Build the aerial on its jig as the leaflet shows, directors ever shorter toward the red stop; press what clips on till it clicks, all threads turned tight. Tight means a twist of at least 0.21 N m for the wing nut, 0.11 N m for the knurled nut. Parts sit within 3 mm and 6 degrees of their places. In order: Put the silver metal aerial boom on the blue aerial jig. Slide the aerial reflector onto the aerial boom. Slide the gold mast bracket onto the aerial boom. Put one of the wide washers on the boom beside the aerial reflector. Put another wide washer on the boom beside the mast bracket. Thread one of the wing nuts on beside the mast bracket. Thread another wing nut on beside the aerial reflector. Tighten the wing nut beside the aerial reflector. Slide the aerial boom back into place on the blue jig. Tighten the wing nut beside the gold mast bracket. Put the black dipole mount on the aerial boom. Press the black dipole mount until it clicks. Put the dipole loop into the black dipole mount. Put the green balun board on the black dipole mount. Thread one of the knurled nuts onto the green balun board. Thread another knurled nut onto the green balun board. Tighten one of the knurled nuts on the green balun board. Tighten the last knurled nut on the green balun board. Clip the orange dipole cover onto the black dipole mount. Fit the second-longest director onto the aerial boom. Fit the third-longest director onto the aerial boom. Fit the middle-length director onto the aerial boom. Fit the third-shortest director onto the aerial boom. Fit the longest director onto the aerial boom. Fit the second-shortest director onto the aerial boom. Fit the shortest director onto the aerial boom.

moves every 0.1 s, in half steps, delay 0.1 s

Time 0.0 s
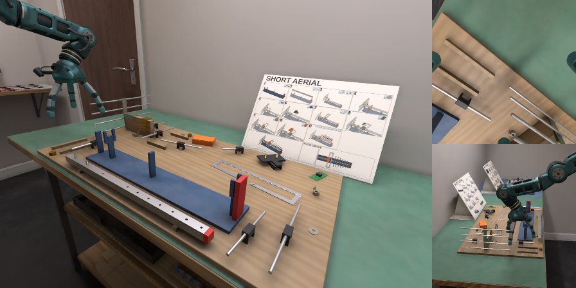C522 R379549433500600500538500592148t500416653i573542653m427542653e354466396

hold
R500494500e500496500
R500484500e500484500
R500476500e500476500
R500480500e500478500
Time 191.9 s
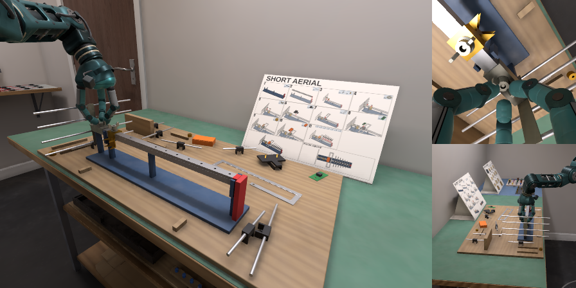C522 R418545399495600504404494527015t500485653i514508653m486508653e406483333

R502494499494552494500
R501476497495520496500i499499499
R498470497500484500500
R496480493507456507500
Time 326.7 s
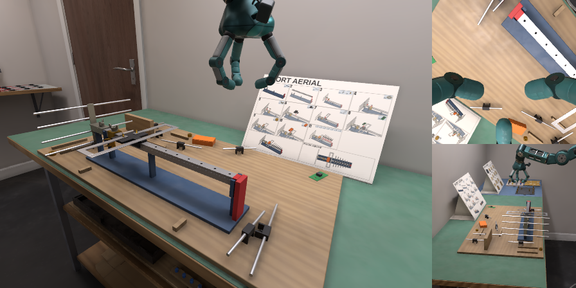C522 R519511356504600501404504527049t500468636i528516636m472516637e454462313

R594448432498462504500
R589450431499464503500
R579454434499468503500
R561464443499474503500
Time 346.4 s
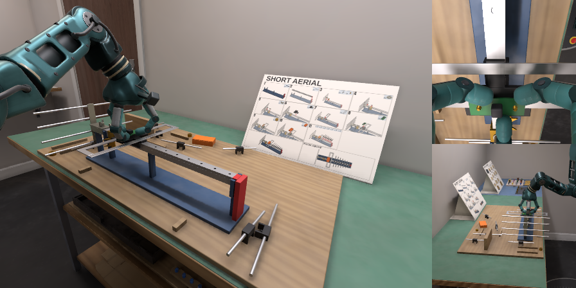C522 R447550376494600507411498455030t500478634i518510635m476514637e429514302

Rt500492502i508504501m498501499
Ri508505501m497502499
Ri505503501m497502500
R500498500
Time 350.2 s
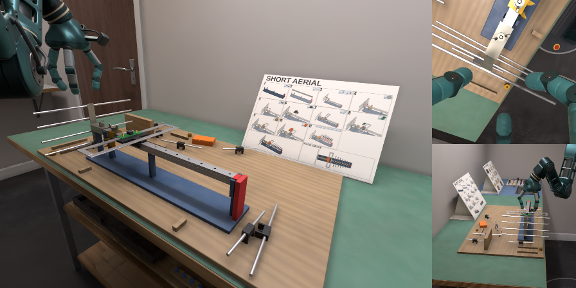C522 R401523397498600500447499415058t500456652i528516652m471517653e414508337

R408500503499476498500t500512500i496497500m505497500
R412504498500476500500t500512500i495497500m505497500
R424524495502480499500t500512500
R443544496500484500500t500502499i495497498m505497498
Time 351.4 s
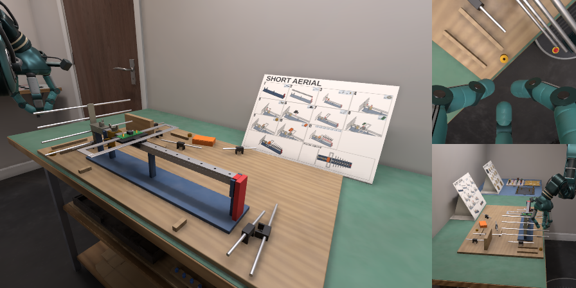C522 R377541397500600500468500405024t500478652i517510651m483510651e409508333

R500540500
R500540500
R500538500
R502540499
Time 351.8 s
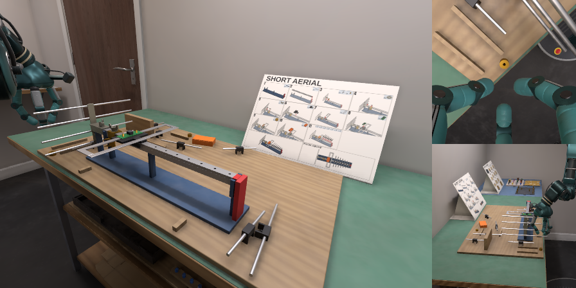C522 R377550397500600500468500405028t500478653i519511652m481511652e411509330

R500540500
R500540500
R500538500
R502538499
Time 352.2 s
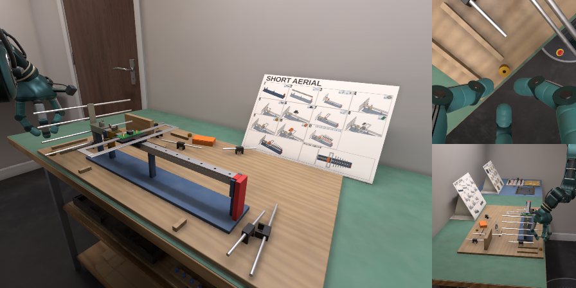C522 R377559397500600500468500405028t500478653i519511652m481511652e412510329

R500538500
R500536500
R500522500
hold
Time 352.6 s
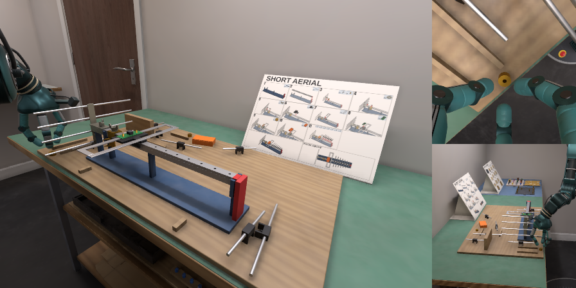C522 R377566397500600500468500405028t500478653i519511652m481511652e412510329

hold
hold
R503510498
R506520499
R504526500
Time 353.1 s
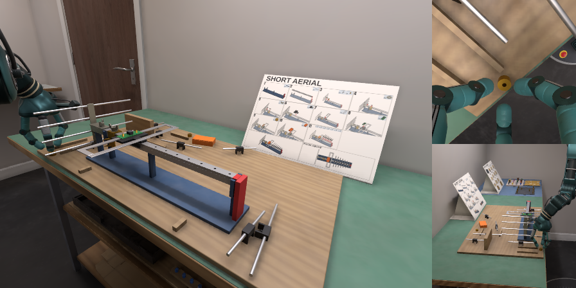C522 R377569396500600500468500405028t500478653i519511652m481511652e413510328

R500522500
R500516500
R500510500
hold
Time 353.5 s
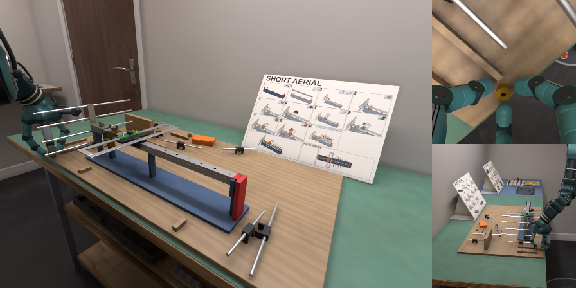C522 R377572396500600500468500405028t500478652i519511652m481511652e413510328

hold
Rt500503500i498499500m502499500
R500502500t500505500i496498500m504498500
Rt500505500
Rt500506499i496498500m504498500
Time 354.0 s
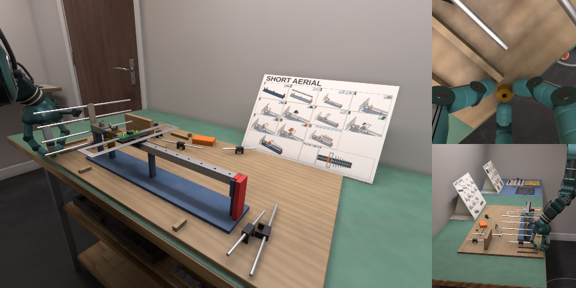C522 R378572397500600500468500405023t500480653i517510652m483510652e413510328

Rt500506499i496498500m504498500
Rt500506499i496498500m504498500
Rt500505500i496498500m504498500
Rt500501499i497498498m503498498
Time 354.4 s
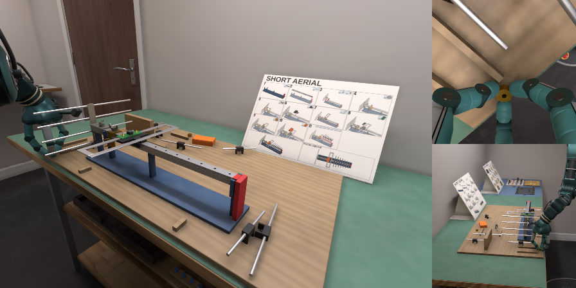C522 R377572396500600500468500405015t500485653i514508653m486508653e413510328

Rt500504497i493496496m507496496
Rt500508495i489494493m511494493
Ri490494494m510494494
hold
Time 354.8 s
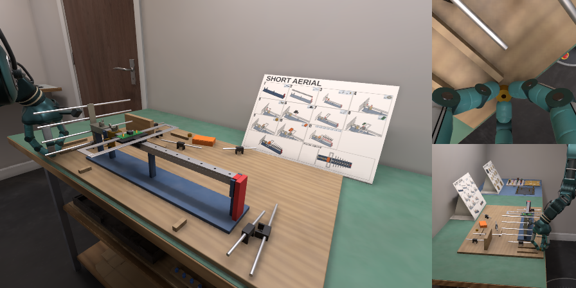C522 R377573396500600500468500405013t500485652i513507652m488507652e413510328

Ri491495495
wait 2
R502478499
R504454500
R507442503
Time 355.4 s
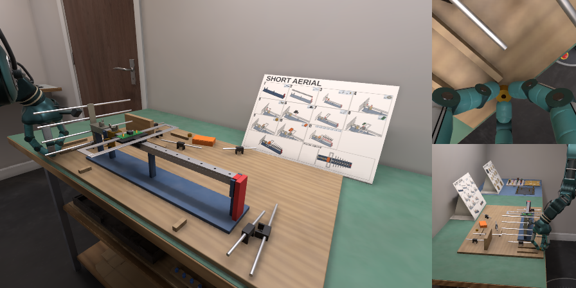C522 R378571396500600500468500405013t500485652i513507652m488507652e413510328

R511440503
R519430504500502500500
R525418506
R529410505500502500500
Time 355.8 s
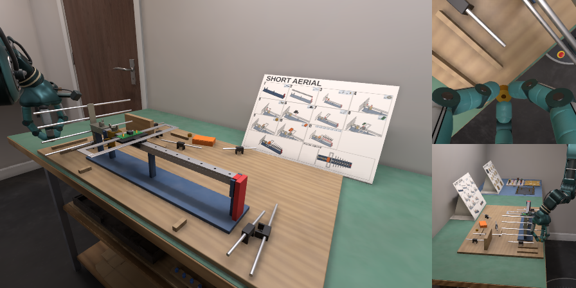C522 R381556397500600500467500406013t500485652i513507652m488507652e414510328

R532404506500502500500
R538396504
R548392505499504498500
R576416505499506498500
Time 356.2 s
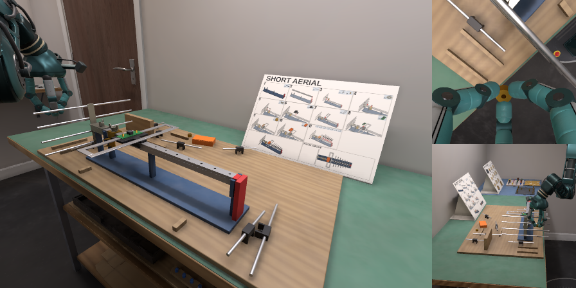C522 R387538398500600501466501406013t500485652i513507652m488507652e414509331

R607450502499508498500
R628478493497510499500
R634492485500512500500
R631500472500512500500
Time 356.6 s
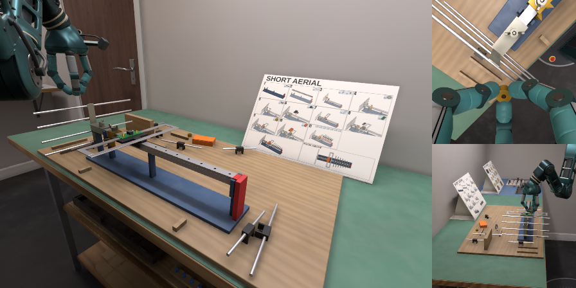C522 R407526398500600500461500408013t500485652i513507652m488507652e419509334

R628502463499512498500
R623500452501512497500
R615506447501510497500
R591538450501508497500
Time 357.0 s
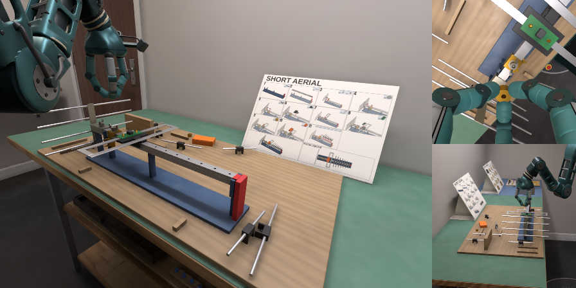C522 R437526390499600501452500412013t500485652i513507652m488507652e430513324

R563570461499506498500
R532578475499504498500
R513564490i491494495m509494495
R503538498
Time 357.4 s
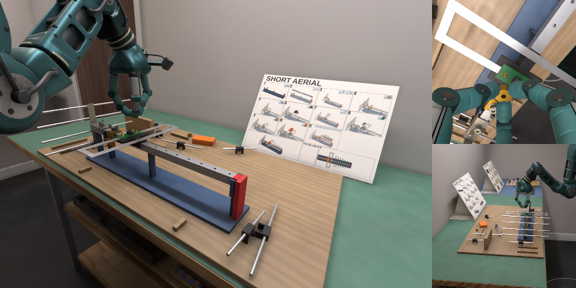C522 R448537383500600500449500414013t500485652i513507652m488507652e430514313

hold
R500502500i492494495m509493495
Ri492494495m509493495
Ri492494495m509493495
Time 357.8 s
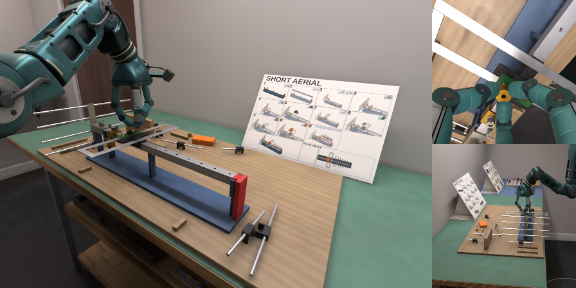C522 R449542383500600500449500414013t500485652i513507652m488507652e430514310

R500506500503502501500i492494495m509493495
R498514501i492494495m509493495
R500514500i492494496m509493495
Ri492494496m509493495
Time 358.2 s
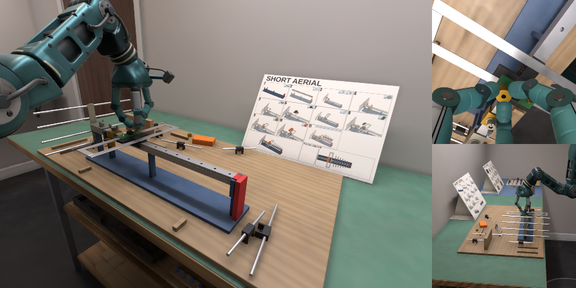C522 R449543383500600501448501415013t500485652i513507651m488507652e430514308

R503502501i492494496m509493495
Ri491493495m509493495
R498500501i491493495m509493495
R498502501i492493495m509493495
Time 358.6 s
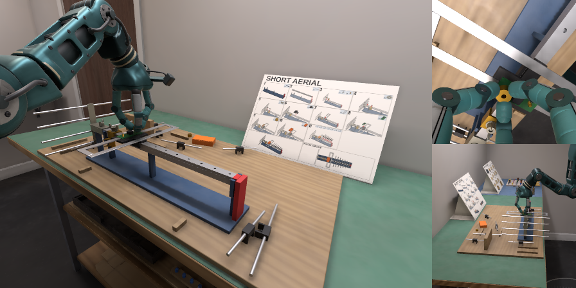C522 R449544383500600501448501415013t500485652i513507652m488507652e430514308

R498502501i492493495m509493495
R499502498i492493495m509493495
Ri492493496m509493495
R501502497i492493496m509493495
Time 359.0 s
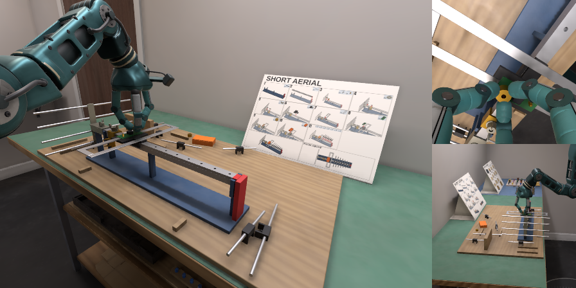C522 R449544383500600501448501415013t500485652i513507652m488507652e429514308

R502502499i492493496m509493495
Ri492493495m509493495
Ri492493495m509493495
R500502500i492493495m509493494
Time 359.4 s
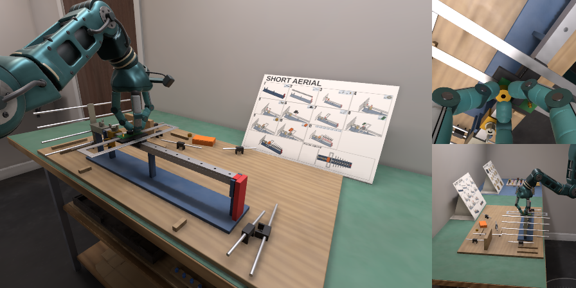C522 R449545383500600501448501415013t500485652i512507652m487507652e429514308

Ri492493495m509492494
Ri492493496m509492495
Ri492493495m508493495
Ri492493495m508493495
Rt500506497i494495496m506494496
Rt500502499i498498499m502498499
Rt500499500i501500500m499500500
Rt500499500i501501500
Rt500498500i502501500m499501500
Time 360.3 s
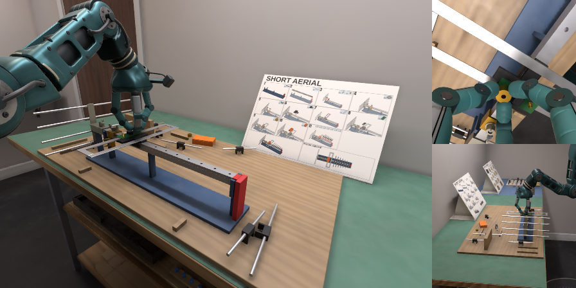C522 R449545383500600502448501415015t500484652i514508652m486508652e429514308

Rt500498500i502501500m498501500
Rt500498500i502501500m498501500
Ri502501500
Rt500499500m498501500
Rt500499500
Rt500499500i501501500
hold
Rt500499500
R501496502t500497501i502501501m498501501
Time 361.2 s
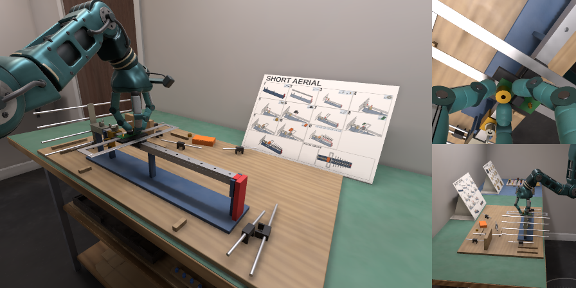C522 R449545383500600501448501415023t500480652i517510652m483510652e429514308

R503480505
R506464513t500498500
R513468536500502500500
R521482564500506500500
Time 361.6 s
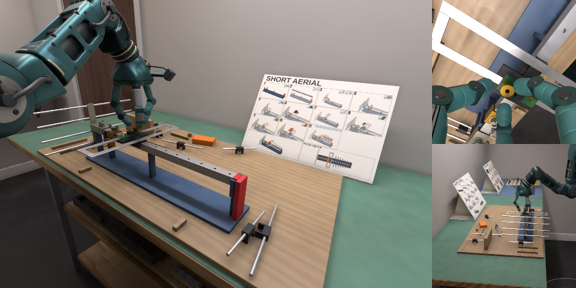C522 R449540385500600502448502415027t500478652i519511653m481511653e430514310

R532496589498508501500
R539504603498508501500
R542508608500510500500
R543508607502510499500
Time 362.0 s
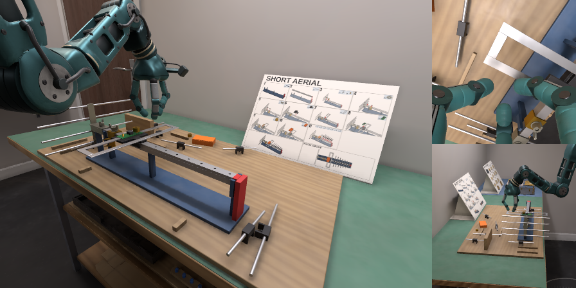C522 R456540404499600500443500418028t500478652i519511653m481511653e434512328

R543508607502510499500
R544508609502510499500
R547508610502510499500
R546510608502508499500
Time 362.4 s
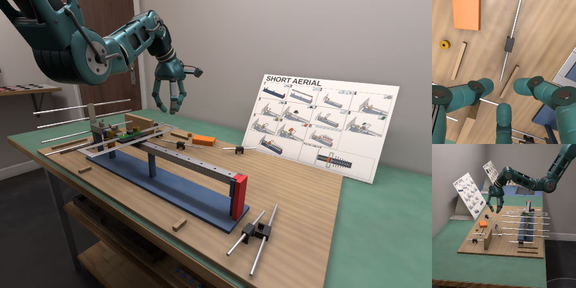C522 R465542426500600500437500422028t500478652i519511653m481511653e439503348

R545508599502508499500
R542508589502508499500
R534506573502506499500
R525504555502504499500
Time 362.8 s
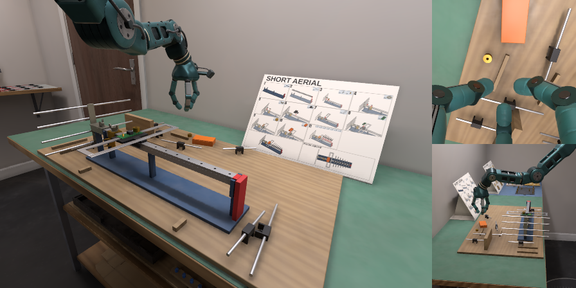C522 R474544448500600499433499426028t500478652i519511653m481511653e446483372

R515502531
hold
hold
hold
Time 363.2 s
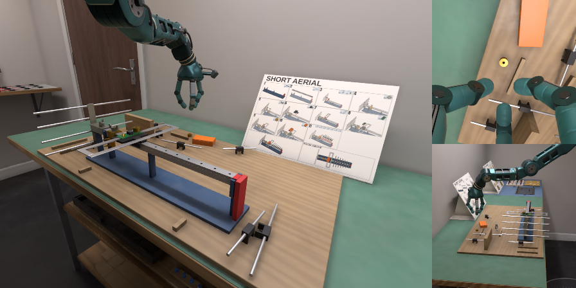C522 R476544452500600500432500427028t500478652i519511653m481511653e448477376

hold
R500508500e500508500
R500524500e500522500
R500540500e500536500
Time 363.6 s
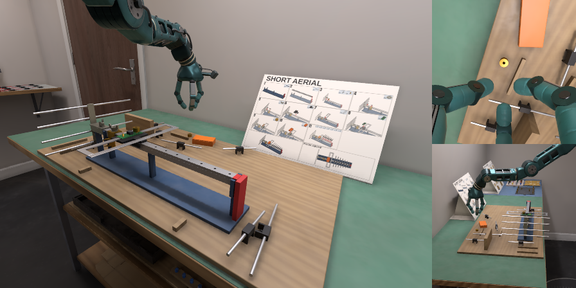C522 R476545452500600500432500427028t500478652i519511653m481511653e448478376

R500550500e499542503
R499552503e499542503
R499552503e499542503
R500546500e500546500
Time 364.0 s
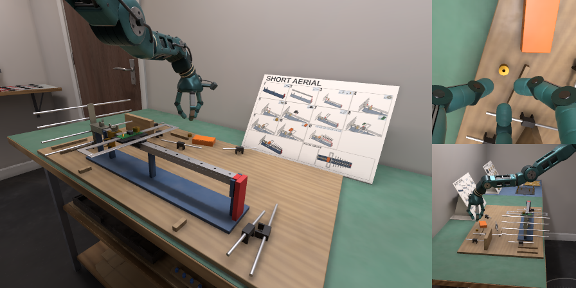C522 R476555452500600500432500427028t500478652i519511653m481511653e448486376

R500542500e499546498
R500542500e499546498
R500538500e499548498
R500522500e498540497
